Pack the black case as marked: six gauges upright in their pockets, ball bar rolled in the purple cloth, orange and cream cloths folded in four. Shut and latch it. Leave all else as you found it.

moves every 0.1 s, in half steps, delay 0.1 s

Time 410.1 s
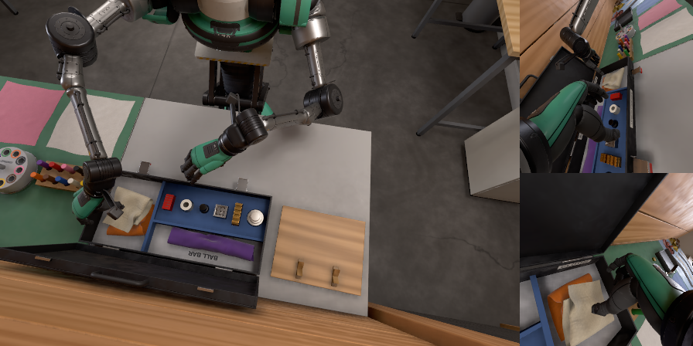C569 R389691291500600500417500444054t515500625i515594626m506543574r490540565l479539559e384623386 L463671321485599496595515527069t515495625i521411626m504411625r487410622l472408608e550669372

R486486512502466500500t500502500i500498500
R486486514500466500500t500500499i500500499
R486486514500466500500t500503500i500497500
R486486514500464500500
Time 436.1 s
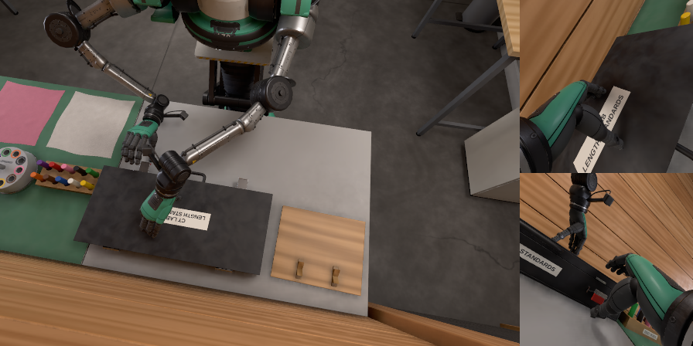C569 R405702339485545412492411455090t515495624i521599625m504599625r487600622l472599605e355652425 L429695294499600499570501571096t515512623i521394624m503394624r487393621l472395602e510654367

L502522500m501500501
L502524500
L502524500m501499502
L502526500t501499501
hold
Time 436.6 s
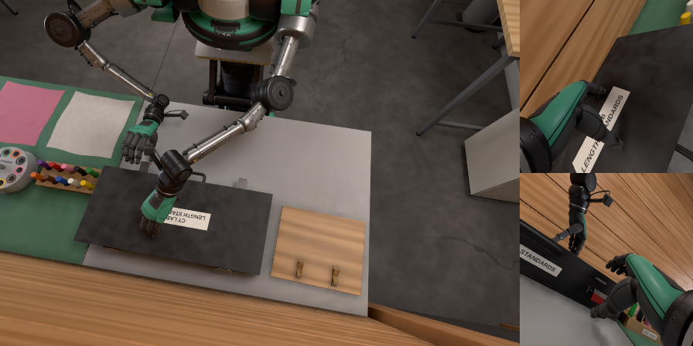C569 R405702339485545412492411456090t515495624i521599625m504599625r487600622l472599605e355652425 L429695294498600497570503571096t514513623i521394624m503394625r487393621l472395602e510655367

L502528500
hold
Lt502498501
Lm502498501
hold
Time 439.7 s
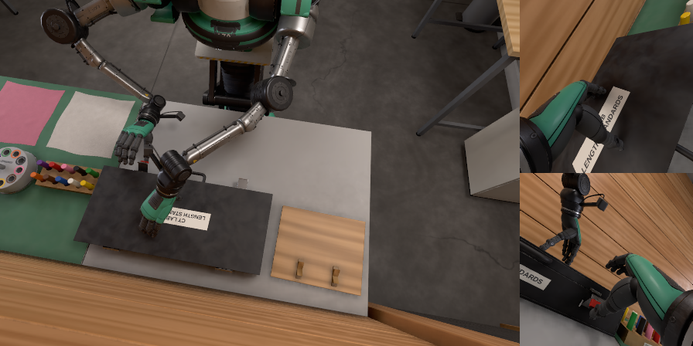C569 R404695335485540410493409460091t515493624i521599625m504599625r487600622l472599605e354650425 L429695294499600498570502571096t515514622i521394624m504390624r487393621l472395602e509654367

R500490494498500502500t500503500 Lt503492502m501511503
R498492494498500502500 Lm501512503
R498492494496500500500 Lt503493502m501512503
R496492492496500500500 Lt503493502m501513503
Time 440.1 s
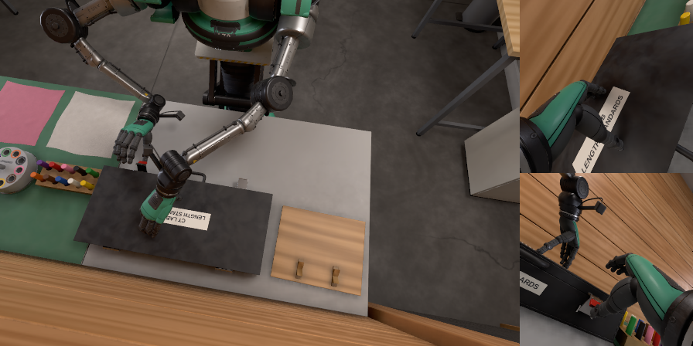C569 R404693334484538409493408462089t515495624i521599625m504599625r487600622l472599605e354650425 L429695294499600498570503571096t515514622i521394624m504391625r487393621l472395602e509655367

R498490490 Lt503494501
R498492492498500500500 L504530502t503494501m501514503
hold
Lm500515502
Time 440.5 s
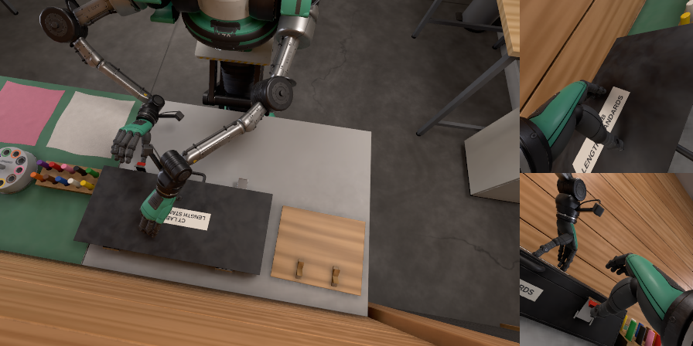C569 R404691334484536408493407464089t515495624i521599625m504599625r487600622l472599605e354650425 L429695294499600498570503571096t515513622i521394624m504391625r487393621l472395602e510655367

L502530500
Rt500500501 Lm500515502
hold
hold
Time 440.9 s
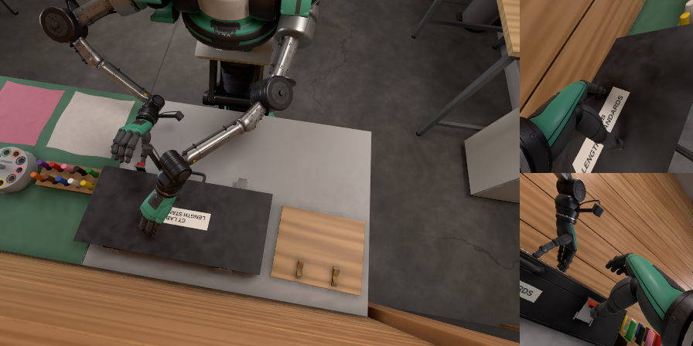C569 R403691334484536408493407465090t515494625i521599625m504599625r487600622l472599605e354650425 L429695294499600498571502571096t515513622i521394624m504394625r487393621l472395602e509654367

R498502494 Lm501513503
R498504490
Rt501500499 Lm501512503
hold
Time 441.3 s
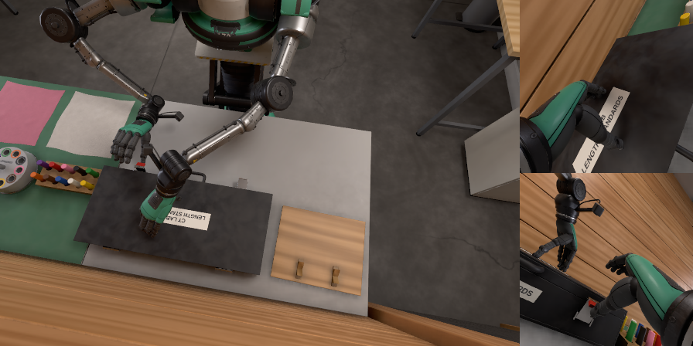C569 R403691333484536408493407465090t515495625i521599625m504599625r487600622l472599605e354650425 L429695294498600497571503571096t515512622i521394624m504395625r487393621l472395602e509655367

Lm501511502
L504532500506498496500
Rt499500500 Lm501510502
hold
Lm501509502
hold
hold
Lm500508502
Lt502495501
Lm500507502
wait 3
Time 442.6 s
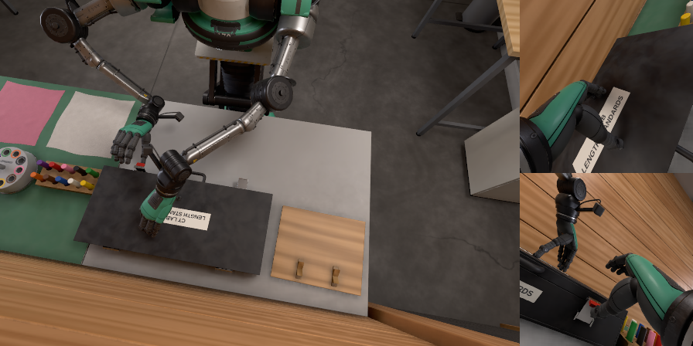C569 R403691333484536408493407465090t515494624i521599625m504599625r487600622l472599605e354650425 L429695294498600497570503571096t515512622i521394624m504395626r487393621l472395602e509654367

Lm501506502
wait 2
Lm500506502
Lm500505502
hold
L504532500
Lt501495502
Lm500505502
Lt501495501m500504502
Lt502496501
Lm501503501
Lt502496501
L504530500
hold
L504530500m500503502
hold
Lm500503502
hold
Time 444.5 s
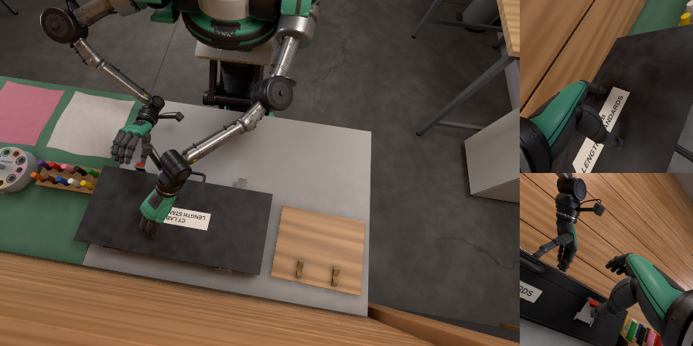C569 R403691333484536408493407465090t515494624i521599625m504599625r487600622l472599605e354650425 L429695294499600498570502571096t515511622i521394624m504394625r487393621l472395602e510655367

Lm500502501
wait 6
Lm501502501
hold
Lm501501501
hold
hold
Lm500501502
hold
hold
hold
Lt502497500m500501501
hold
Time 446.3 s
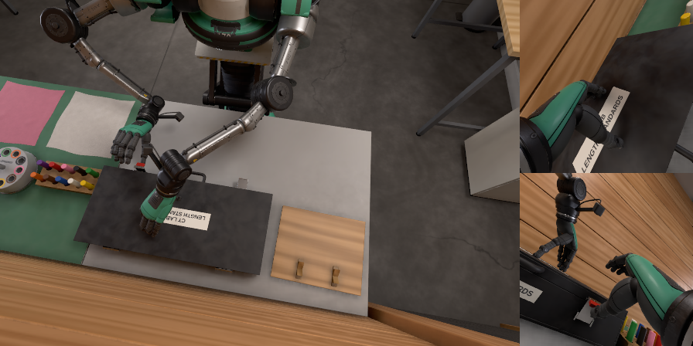C569 R404691333484536408493407465090t515494624i521599625m504599625r487600622l472599605e354650425 L429695294499600498570503571096t515511622i521394624m504394625r487393621l472395602e510655367

Lt502497501
Lt502497501m500501501
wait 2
R498502496
R496498496 Lm500500501
R496494496
R496490494
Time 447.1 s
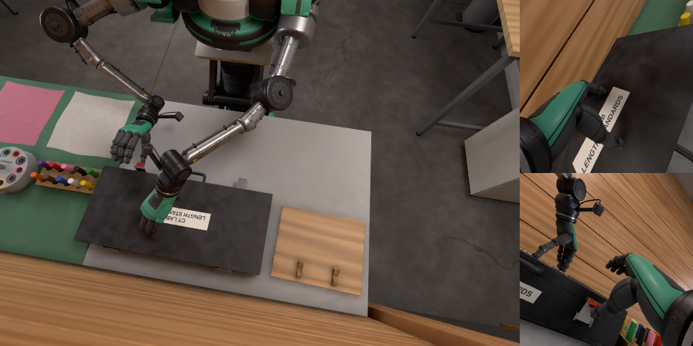C569 R403690333484536408493407465090t515494624i521599625m504599625r487600622l472599605e354649425 L429695294499600498570502571096t515511622i521394624m504394625r487393621l472395602e509654367

R496492492
R496494492
R498498490
R498500488
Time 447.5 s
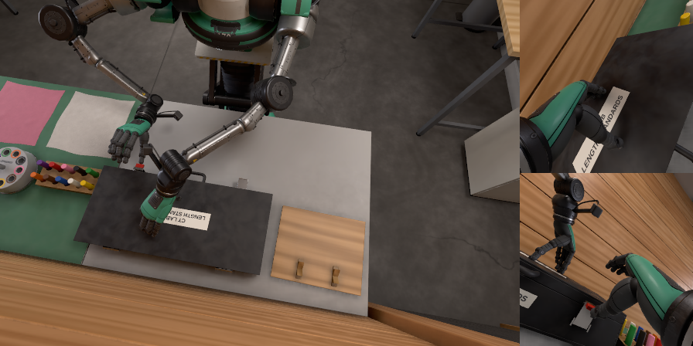C569 R403688332484536408493407465090t515494624i521599625m504599625r487600622l472599605e354649426 L429695294499600498570502571096t515511622i521394624m504394625r487393621l472395602e509654367

R496502488 Lt503497500
R496502488
R496500488
R496502486t500501501
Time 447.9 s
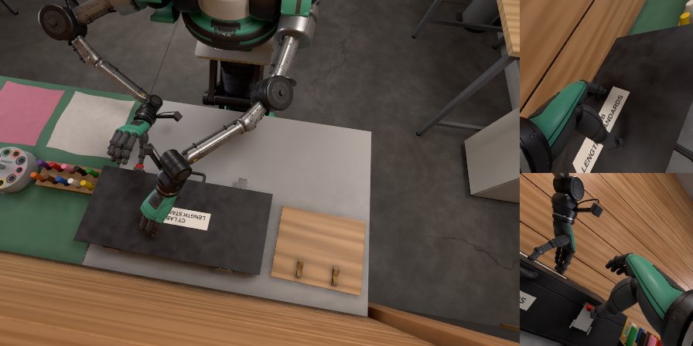C569 R403688331484536408493407464092t515493624i521599625m504599625r487600622l472599605e354649426 L429695294499600498570502571096t515511622i521394624m504393625r487393621l472395602e509654367

R494502486
R494504484t501504501
Rt501505501
Rt501506501 Lt503498501
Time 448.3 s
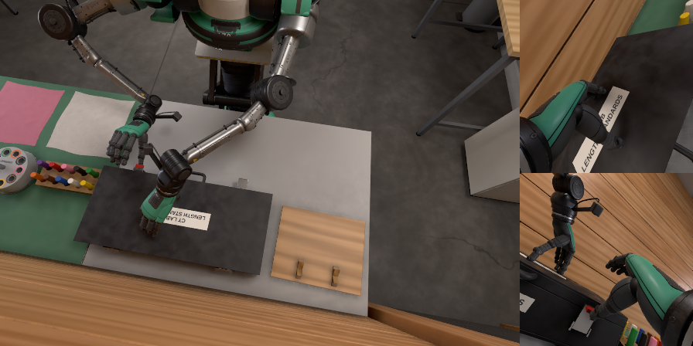C569 R403687330484537408493407463094t515491623i521599625m504599625r487600622l472599605e354648426 L429695294499600498570502571096t515510622i521394624m504393625r487393621l472395602e509654367

Rt501507502
Rt501507502
Rt501508502 Lm501502502
Rt501509502
Rt501509502 Lm501502501
Rt501509502
Rt501510502
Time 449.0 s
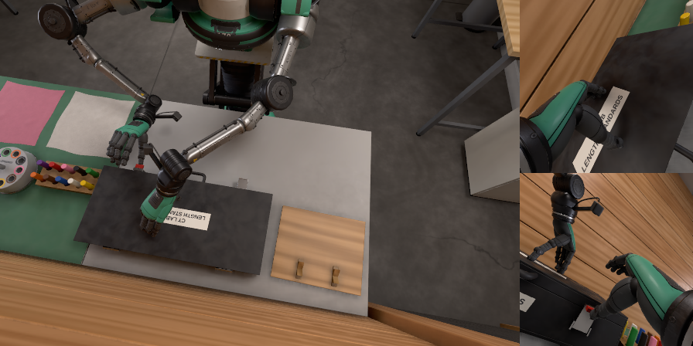C569 R403688331485538409493407463093t515492624i521599625m504599625r487600622l472599605e354648426 L429695294499600498570502571096t515510622i521394624m504393625r487393621l472395602e509654367

hold
Rt501511502
Lm500503501
Rt501511502
hold
Rt501511502
Lt504498500
Rt501512502
Lm500503502
hold
Rt501512502 Lm500504502
hold
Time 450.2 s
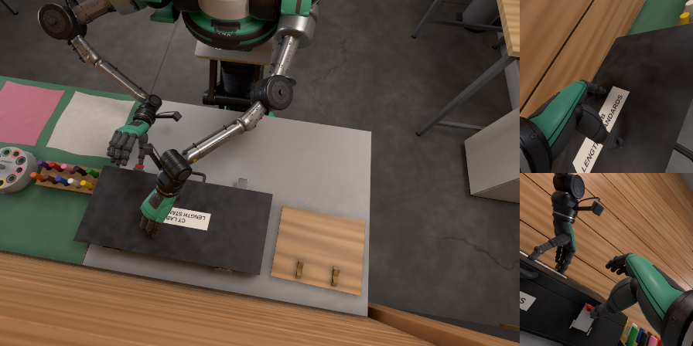C569 R403688331485538409493407463091t515493624i521599625m504599625r487600622l472599605e354648426 L429695294499600498570502571096t515510622i521394624m504393625r487393621l472395602e509654367

hold
R496502484t501513502
hold
hold
Rt502513502 Lm501505502
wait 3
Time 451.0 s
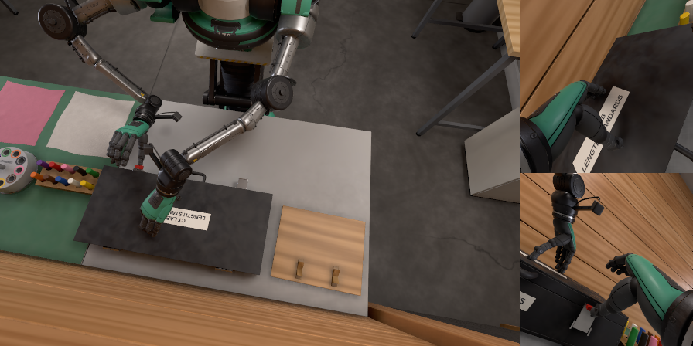C569 R403688330484538409493407463089t515495625i521599625m504599625r487600622l472599605e354648426 L429695294499600498570502571096t516511622i521394624m504393625r487393621l472395602e509654367

hold
Rt502510502
hold
hold
Lm500505501
Rt502510502
hold
hold
Rt502509501
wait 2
Lm500506502
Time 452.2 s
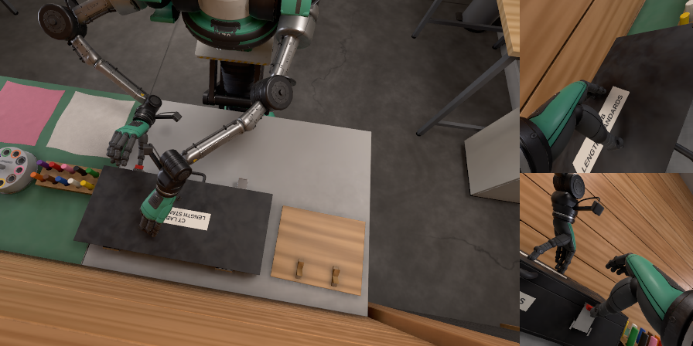C569 R403688330485538409493407463090t515495625i521599625m504599625r487600622l472599605e354648426 L429695294499600498570502571096t516511622i521394624m504393625r487393621l472395602e509654367

hold
hold
Rt501509502
Rt501508502
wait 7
Rt502508501 Lm500507503
hold
hold
Lm501506502
hold
R496504484
Lm501506501
R494502482
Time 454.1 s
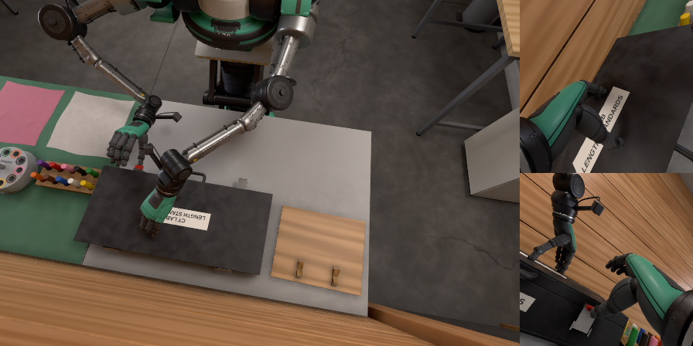C569 R403688330485538409493407463090t515494624i521599625m504599625r487600622l472599605e354648425 L429695294499600497570503571096t516511622i521394624m504394626r487393621l472395602e510655367

R494502480
R494502480
R494504478t502510502
R492504478
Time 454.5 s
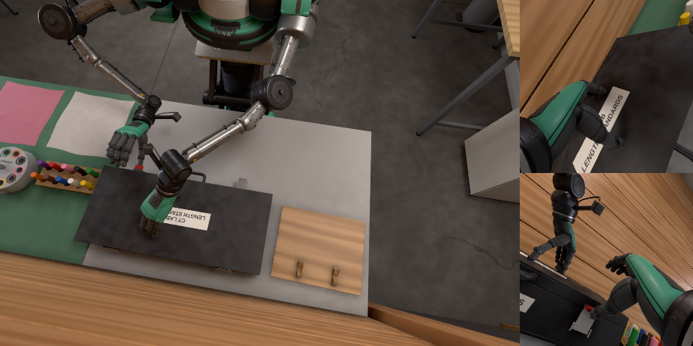C569 R403687330485538409493408462092t515492624i521599625m504599625r487600622l472599605e354648425 L429695294499600498570502571096t516510622i521394624m504393625r487393621l472395602e509654367

R493504476t502512503
R493504476e506500482 L502532498
R493506476t502514503
Rt503515503
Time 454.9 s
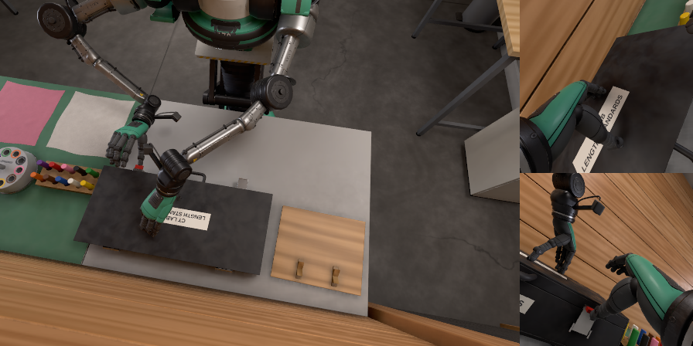C569 R403687329485539409493408462094t514490624i521599625m504599625r487600622l472599605e354647425 L429695294499600498570502571096t516510622i521394624m504393625r487393621l472395602e509654367

Rt503516503
Rt503516503 Lm501508502
Rt503517503
hold
Rt504518503 Lm501509501
hold
Rt504518503
Rt504519503
Lm501509502
Rt504520503 L500534496
hold
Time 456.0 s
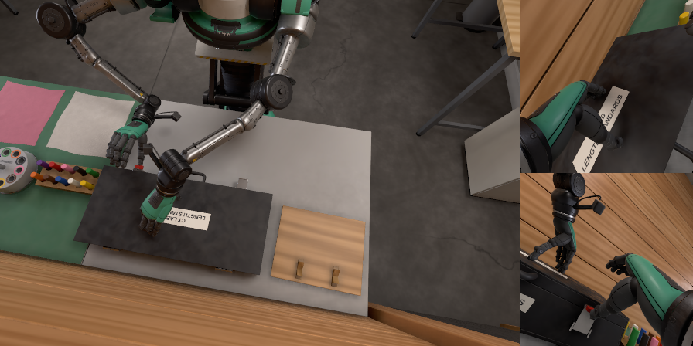C569 R403687329485540409493408461092t515492624i521599625m504599625r487600622l472599605e354647425 L429695294499600498570502571096t516510622i521394624m504396625r487393621l472395602e509654367

Lm501506502
Rt504521502 L502534496
Lm500504502
R493504474
Rt504521503 Lm500503502
hold
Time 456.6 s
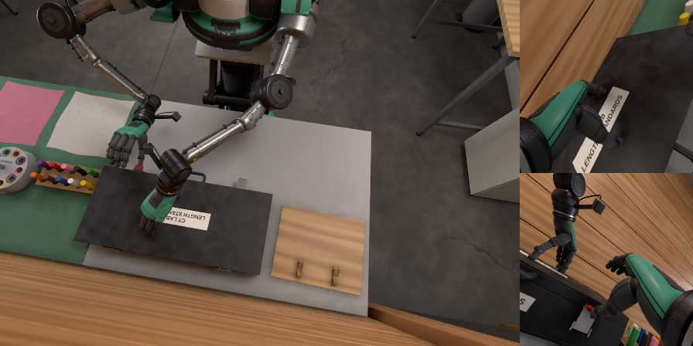C569 R403688329485540409493408461091t515493624i521599625m504599625r487600622l472599605e354647425 L429695294499600497570503571096t516510622i521394624m504396626r487393621l472395602e509654367

Lm501502502
Rt504522503
Lm501501502
Lm500501501
Rt504523503 Lm500500501
hold
Lm500499501
hold
Rt505523503 Lm500498501
hold
Rt505524503
Lm500497500
hold
Lm500496500
hold
Lm500496500
Lm500496500
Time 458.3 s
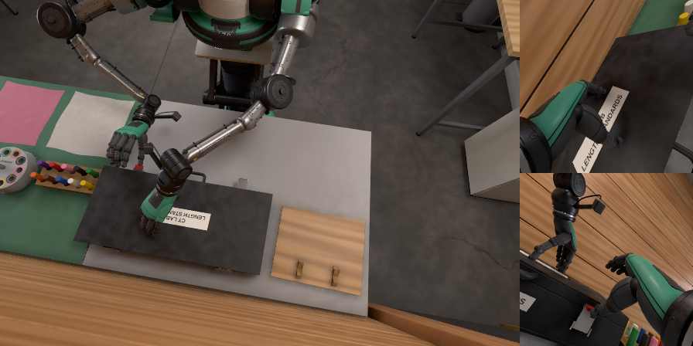C569 R403688330485540410493408461090t515494624i521599625m504599625r487600622l472599605e354647425 L429695294499600498570502571096t515509622i521394624m504394625r487393621l472395602e509654367

hold
Lm500497501
hold
Rt505523502 Lm500499501
hold
Lm500501501
Lm500502501
Lm500503501
hold
Lm500504501
Lm500505501
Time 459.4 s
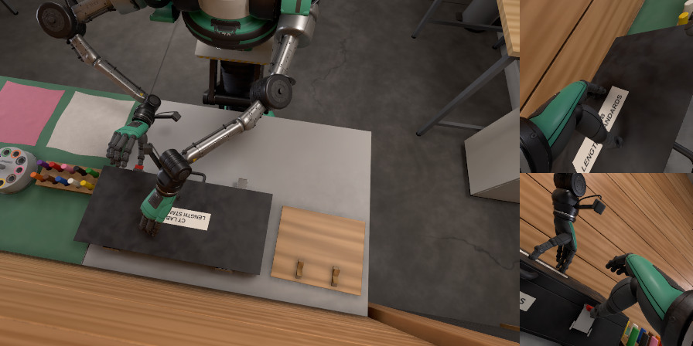C569 R403688330485540410493408461090t515494624i521599625m504599625r487600622l472599605e354647425 L429695294500600498570501571096t515509622i521394624m504391624r487393621l472395602e509654367

hold
Lm501506502
hold
Rt504523503 Lm501507502
hold
Lm501508502
Lm500509502
hold
Lm500510502
hold
Lm501511502
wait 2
Lm501512502
hold
Lm501512503
hold
Lm501512503
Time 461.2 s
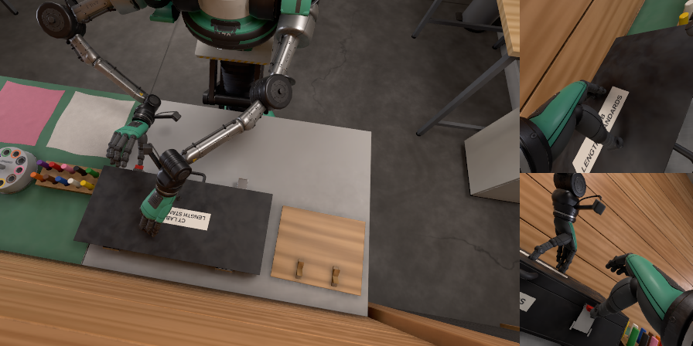C569 R403688330485540410493408461091t515494624i521599625m504599625r487600622l472599605e354647425 L429695294499600498570502571096t515510622i521394624m504394625r487393621l472395602e509654367

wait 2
Lm500510502
hold
Lm500510501
hold
Lm501509501
Rt505523502
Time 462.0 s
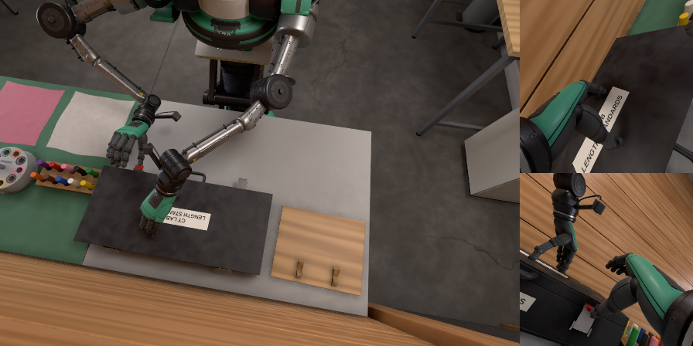C569 R403688330485540410493408461090t515494624i521599625m504599625r487600622l472599605e354647425 L429695294499600498570502571096t515510622i521394624m504394625r487393621l472395602e509654367

Lm501509502
hold
hold
hold
Lm501508502
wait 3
R493502472
R493502470t504523503
R493502468
R491502466t504524503
R491504466
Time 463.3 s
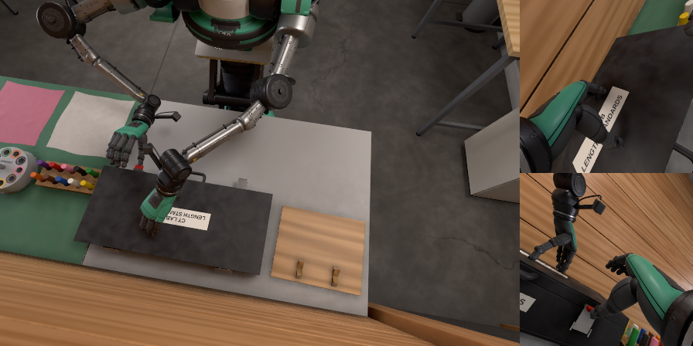C569 R403687329485540410493408460092t514492624i521599625m504599625r487600622l472599605e354647425 L429695294499600498570502571096t515510622i521394624m504394625r487393621l472395602e509654367

R489504464
Rt505526503
hold
R498508490500500500500
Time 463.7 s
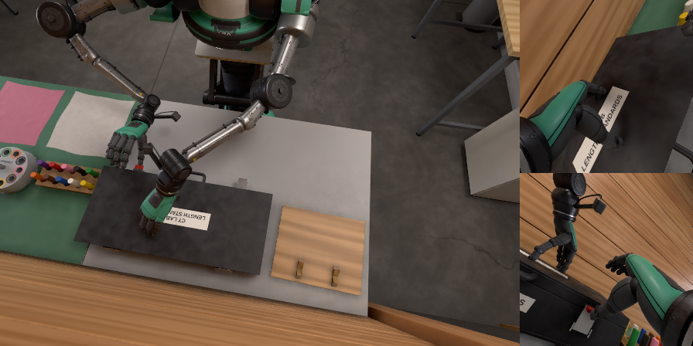C569 R403687329485541410493409460093t514491624i521599625m504599625r487600622l472599605e354647425 L429695294499600498570502571096t515509622i521394624m504393625r487393621l472395602e509654367

Rt505527503
R498504486496500500500
Rt504519501 Lm500506503
Rt505517501
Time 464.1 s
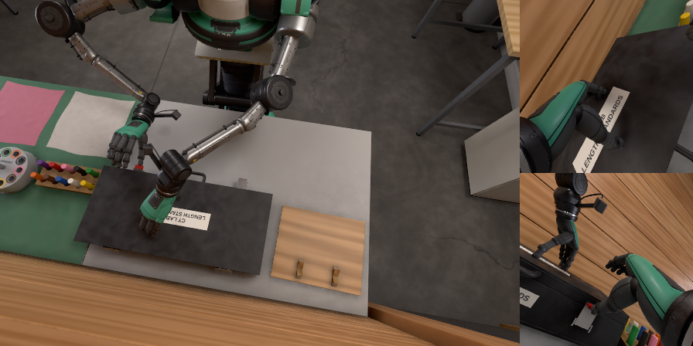C569 R403688330486544411492410457085t515499625i521599625m504599625r487600622l472599605e353647426 L429695294499600498570502571096t516511622i521394624m505395625r487393621l472395602e509654367

Rt504516501
Rt504515501
Rt504515501 Lm500505502
Rt504514501
Rt503513502
Rt503513502 Lm500504501
Rt503512502
hold
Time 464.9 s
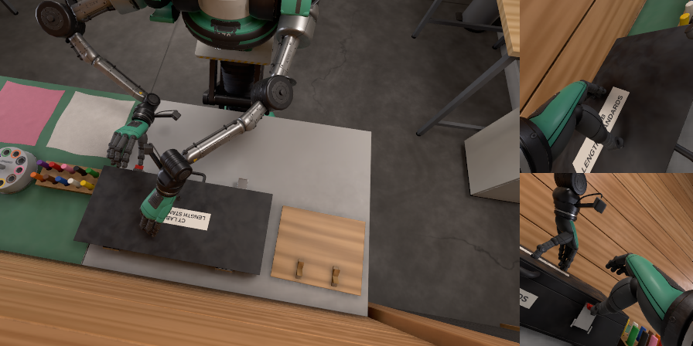C569 R403688330485543411493410458087t516498625i521599625m504599625r487600622l472599605e353647426 L429695294499600497570503571096t516511622i521394624m504395626r487393621l472395602e509654367

Rt503511501 L502532498m500503501
hold
Rt503510501 Lt503498501
hold
Rt502510502
Rt502509502 L504532498m500502502
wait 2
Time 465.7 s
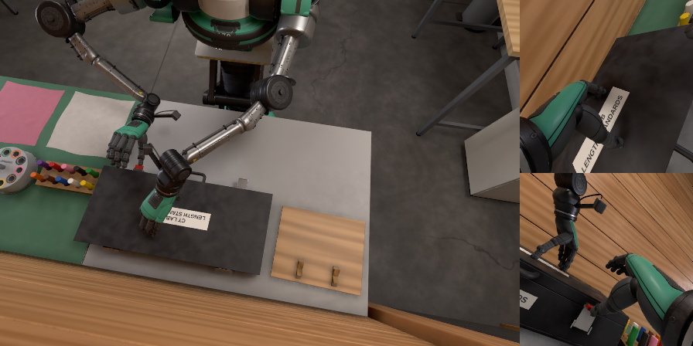C569 R403688330485543411493410458088t515496625i521599625m504599625r487600622l472599605e353647426 L429695294499600498570502571096t516510622i521394624m504395626r487393621l472395602e509654367

Rt502509501 Lm500502501
Lm500501501
Rt502508501
hold
hold
Rt502508501
hold
Rt502507501 Lm499500501
Rt502507502
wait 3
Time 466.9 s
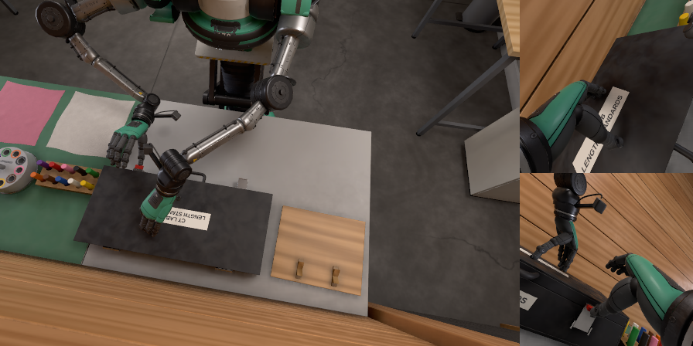C569 R403688330485543411493410458089t515495625i521599625m504599625r487600622l472599605e353647426 L429695294499600498570502571096t516510622i521394624m504394625r487393621l472395602e509654367

Rt502507501 Lm500500501
hold
Lm500499500
R498504492t502506501
R500504498
R502504508 Lm500499501
R504500518t501505501
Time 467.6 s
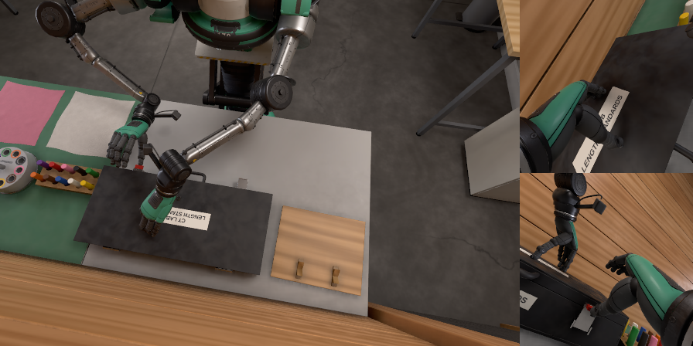C569 R403688330485542410493409459087t516497625i521599625m504599625r487600622l472599605e353647426 L429695294499600498570502571096t516510622i521394624m504394625r487393621l472395602e509654367

R503496526t500502501
R503494526t499496499
R500498516t499494499 Lm499498501
Rt499495499
